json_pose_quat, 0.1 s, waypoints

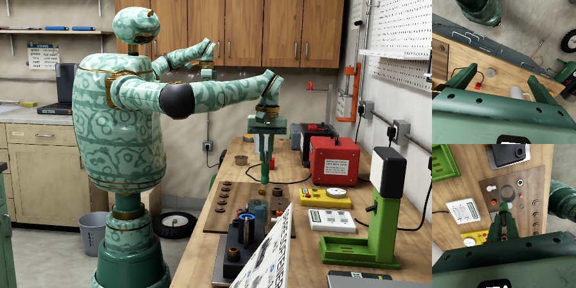R 474 -346 218, 1 0 -100, -99 14 -1, 11. L 309 341 310, 0 0 -100, 0 100 0, 110. Base. Camera 276 -1489 542, 4 97 -24, 100 -4 1
{"right": {"position": [0.474, -0.346, 0.218], "rotation": [0.004, -0.655, 0.755, -0.001], "gripper": 0.011}, "left": {"position": [0.309, 0.341, 0.310], "rotation": [0.001, 0.001, -1.000, 0.000], "gripper": 0.110}, "base": [0.000, 0.000, 0.000]}

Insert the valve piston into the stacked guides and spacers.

{"right": {"position": [0.453, -0.399, 0.230], "rotation": [0.001, -0.657, 0.753, -0.001], "gripper": 0.007}, "left": {"position": [0.309, 0.341, 0.309], "rotation": [0.000, 0.001, -1.000, 0.000]}, "base": [0.000, 0.000, -0.001]}
